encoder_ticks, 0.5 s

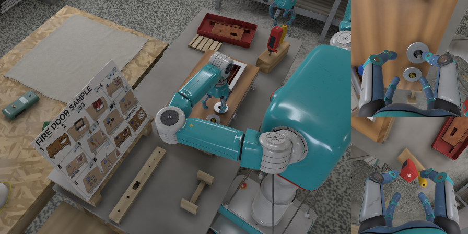R joints 76 100 -59 120 -70 94 -47, 349 -410 280, 1 -1 -100, -6 -100 1, 62, tips 0 -38 123, 37 0 123, 0 38 123, -38 0 123. L joints 79 36 -64 116 -92 97 -22, 353 75 171, -1 0 -100, -45 -89 0, 71, tips 0 42 123, 42 0 123, 0 -42 123, -42 0 123. Torso joints 442. Base. Camera -47 843 1229, 37 -47 -80, -79 -61 -1
2915,3191,1380,3417,1248,3118,1519,62,0,-38,123,37,0,123,0,38,123,-38,0,123,2952,2455,1318,3363,1000,3157,1792,71,0,42,123,42,0,123,0,-42,123,-42,0,123,442,0,0,2048

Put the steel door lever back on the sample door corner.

2915,3191,1380,3417,1248,3118,1519,62,0,-37,123,37,0,123,0,38,123,-38,0,123,2916,2551,1338,3348,1002,3151,1919,71,0,42,123,42,0,123,0,-42,123,-43,0,123,442,0,0,2048
